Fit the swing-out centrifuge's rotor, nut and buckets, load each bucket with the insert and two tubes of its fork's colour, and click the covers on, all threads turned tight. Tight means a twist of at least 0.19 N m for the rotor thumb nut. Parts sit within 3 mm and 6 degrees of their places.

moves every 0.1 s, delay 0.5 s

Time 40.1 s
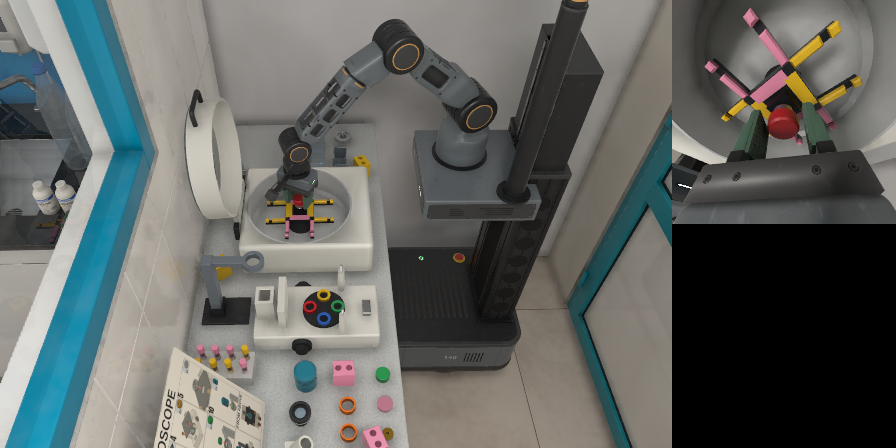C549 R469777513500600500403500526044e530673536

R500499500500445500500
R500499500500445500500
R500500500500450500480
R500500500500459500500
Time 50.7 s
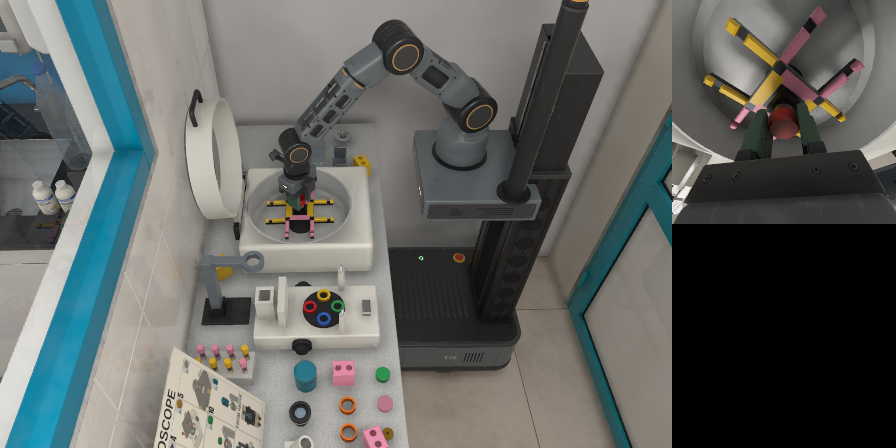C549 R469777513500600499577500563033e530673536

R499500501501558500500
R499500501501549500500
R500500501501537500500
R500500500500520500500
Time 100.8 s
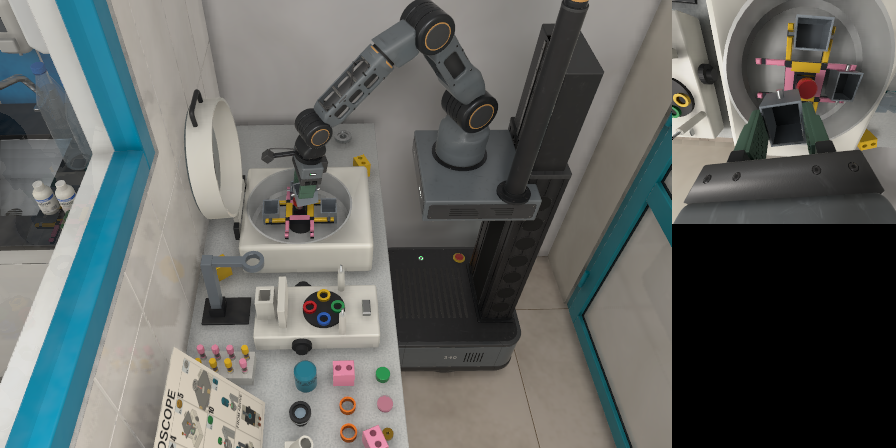C549 R471759499481598498484499599043e542664534

R500504501500500500500
hold
R500499500
hold
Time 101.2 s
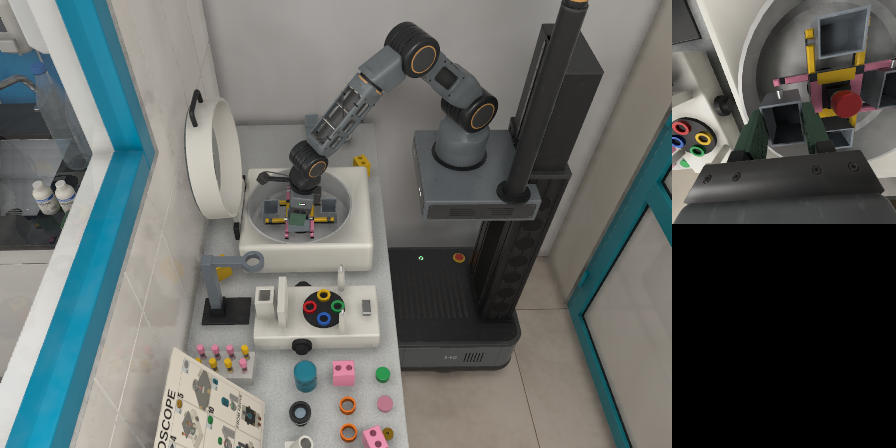C549 R468771493479598499497500600043e536671528

R500502500
R500505501500500499500
R500506501
R500506501499500499500
R500507501
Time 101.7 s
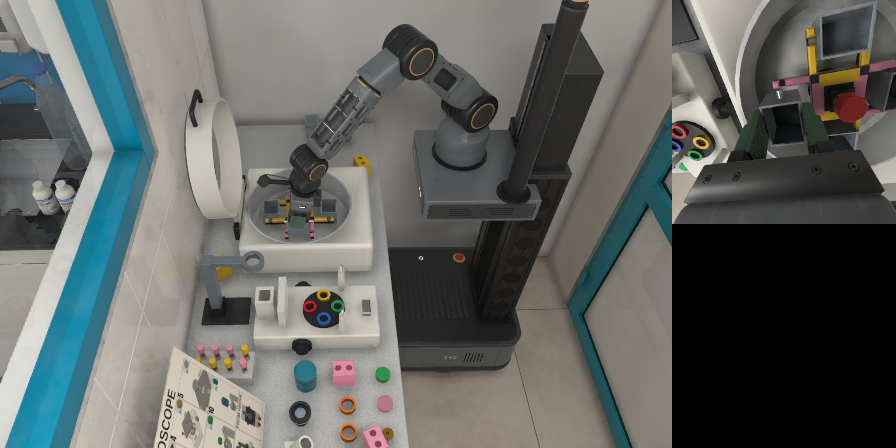C549 R468772493479598499497500600043e536671528

R500509500
R500511500
R500513500
R500512500
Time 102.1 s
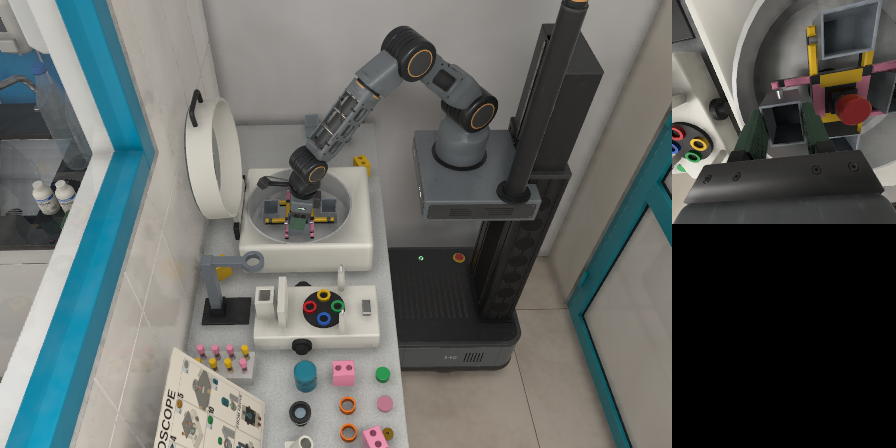C549 R468774493480598499497500600043e535672527

R500511500
R500508500
R500507501
R500504500
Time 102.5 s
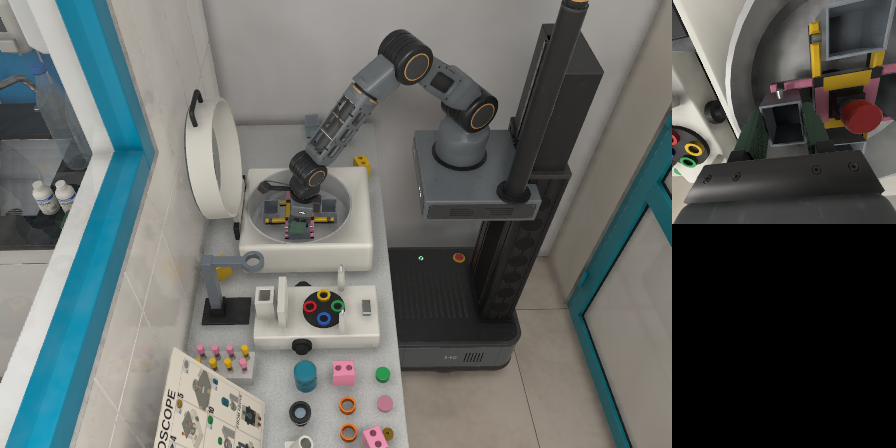C549 R468779493481598499497501600043e533674526

hold
hold
R500501500500500499514
hold
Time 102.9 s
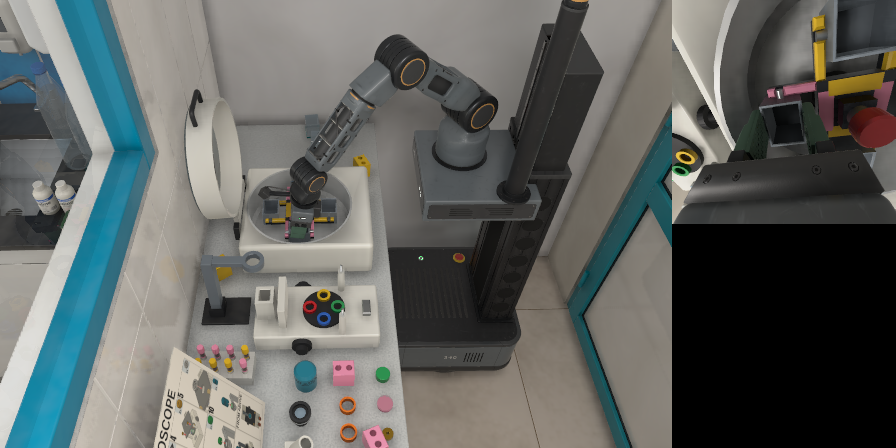C549 R468783493481598499497501600043e531677525

hold
hold
hold
hold
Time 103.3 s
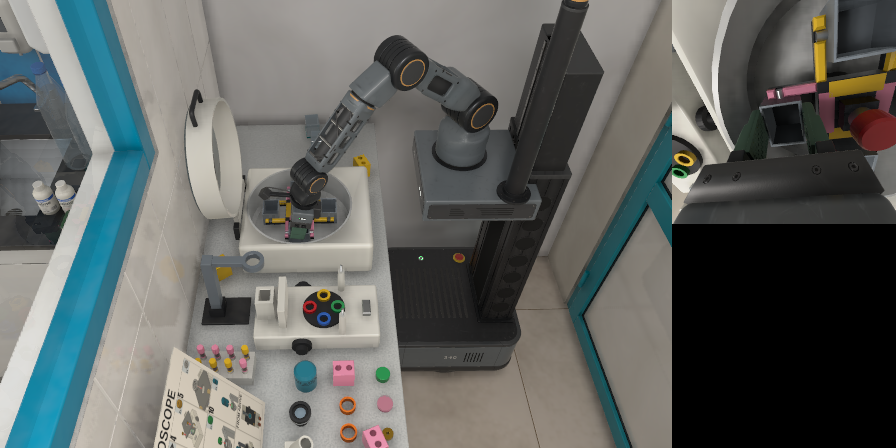C549 R468783493480598499497501600043e531677525

hold
hold
hold
R501490500
